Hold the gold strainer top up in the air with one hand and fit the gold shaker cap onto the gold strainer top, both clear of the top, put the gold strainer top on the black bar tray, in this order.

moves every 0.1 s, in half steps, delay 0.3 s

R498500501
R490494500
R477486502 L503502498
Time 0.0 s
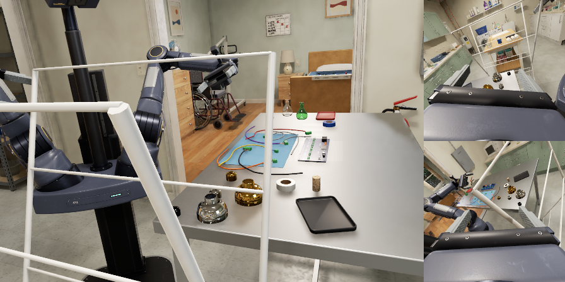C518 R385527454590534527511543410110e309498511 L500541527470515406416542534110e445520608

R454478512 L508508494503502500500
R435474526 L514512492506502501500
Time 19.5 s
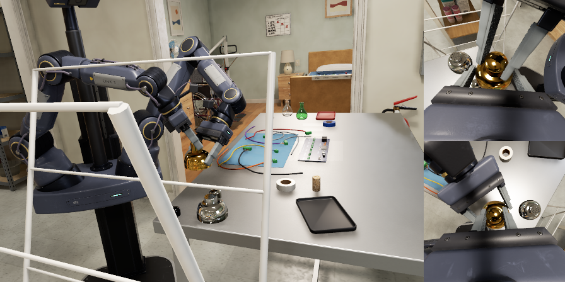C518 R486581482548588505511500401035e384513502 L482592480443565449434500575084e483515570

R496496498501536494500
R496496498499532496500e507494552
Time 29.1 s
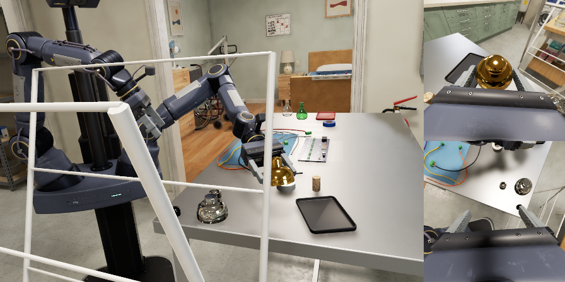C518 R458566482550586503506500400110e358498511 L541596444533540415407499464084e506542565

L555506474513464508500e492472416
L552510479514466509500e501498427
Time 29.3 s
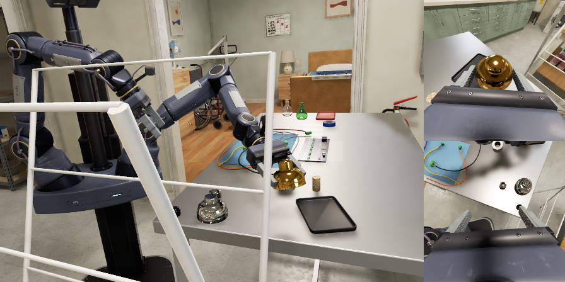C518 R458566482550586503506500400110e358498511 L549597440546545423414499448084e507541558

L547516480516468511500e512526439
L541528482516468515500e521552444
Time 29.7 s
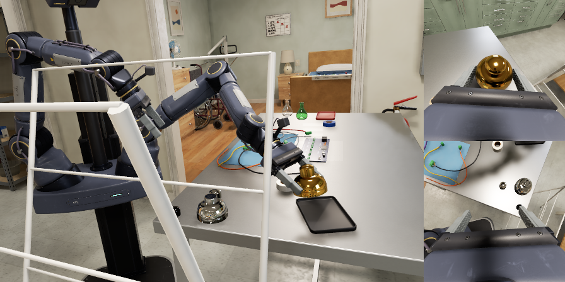C518 R458566482550586503506500400110e358498511 L560601435558556441429500429084e507540543

L512548496509484508500e519566471
L504540499502492503500e513550488
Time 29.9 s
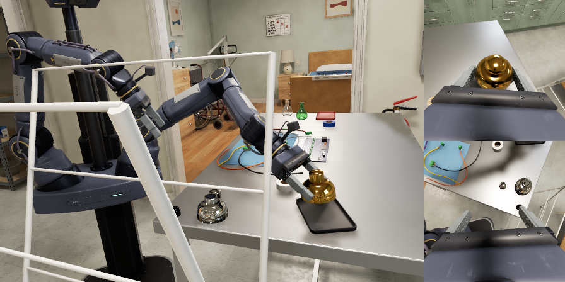C518 R458566482550586503506500400110e358498511 L564606434560563451437499422084e510546537

L500528500500496500500e509536496
L498516501
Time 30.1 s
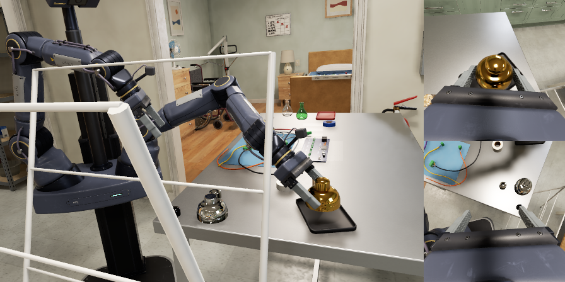C518 R458566482550586503506500400110e358498511 L565611433561566456441500419084e512553534

L497508502
L498502501
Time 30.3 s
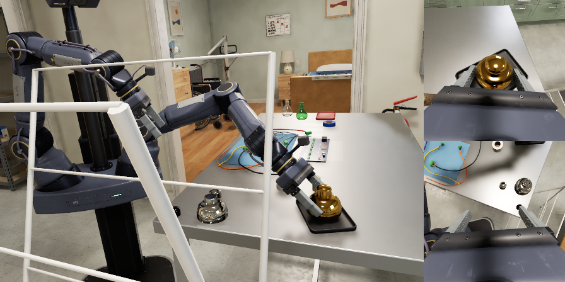C518 R458566482550586503506500400110e358498511 L565614433561566456442500419084e513557534

hold
hold
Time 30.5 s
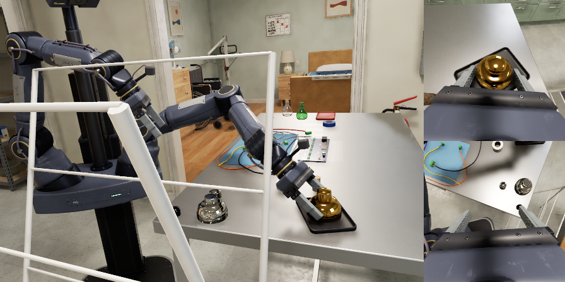C518 R458566482550586503506500400110e358498511 L565615433561566456442500419084e513558534

hold
L497498502500500500517
hold
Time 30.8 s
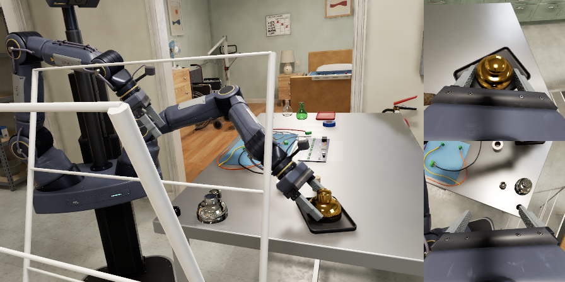C518 R458566482550586503506500400110e358498511 L565615433561566456442500419084e513558534

hold
hold
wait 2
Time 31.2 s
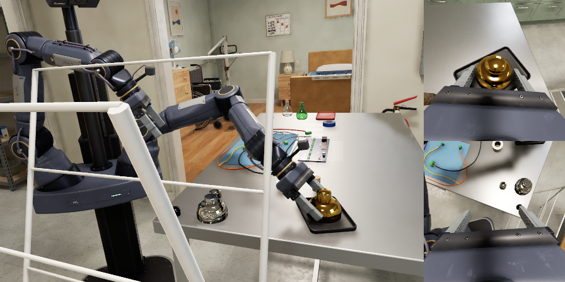C518 R458566482550586503506500400110e358498511 L565615433561566456442500419101e513558534

L498488501
L498472501
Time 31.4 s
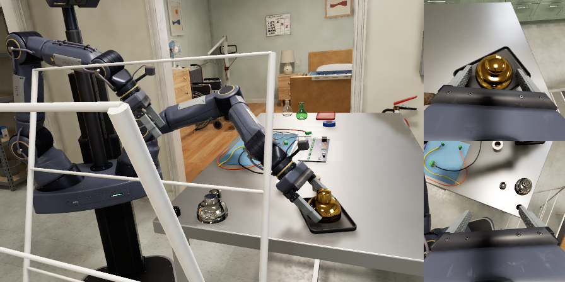C518 R458566482550586503506500400110e358498511 L565615433561566456442500419101e513558534

L492446506500500500509
L481420512
L470404520
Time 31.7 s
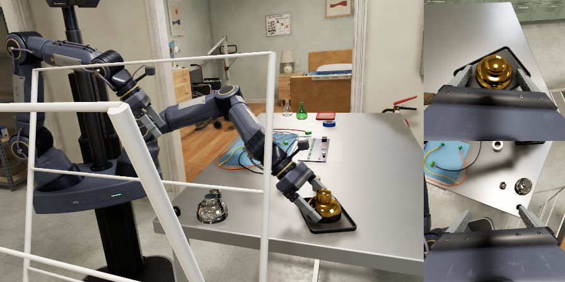C518 R458566482550586503506500400110e358498511 L565614433561566456442500419101e513557534

L460402530e478432534
L455406533e475432536
